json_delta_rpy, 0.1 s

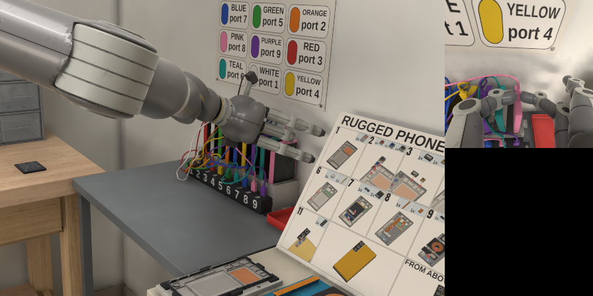R 743 -313 178, 85 -39 -37, -41 -91 2, 4, tips 0 -15 159, 30 95 177, 0 12 161, -30 95 176. Base. Camera -263 -810 473, 80 53 -29, 56 -83 4

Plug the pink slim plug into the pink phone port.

{"arm": {"position": {"x": -0.7, "y": 1.1, "z": 3.0}, "grip": 0.00, "thumb": {"thumb_x": 0.0, "thumb_y": -8.0, "thumb_z": 5.0}, "middle": {"middle_x": 0.0, "middle_y": 13.0, "middle_z": 8.0}}}
